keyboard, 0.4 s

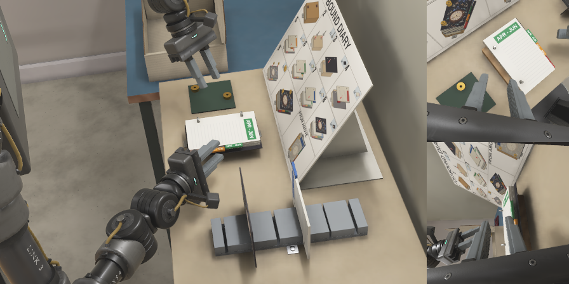R -89 1020 1038, 55 12 83, 15 96 -24, 25. L -100 973 1232, 34 88 -32, -69 0 -73, 32. Base. Camera 1100, -6 69 72, 100 9 0

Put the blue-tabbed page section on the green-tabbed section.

R> d10 r37 s33 k8 q10 l10
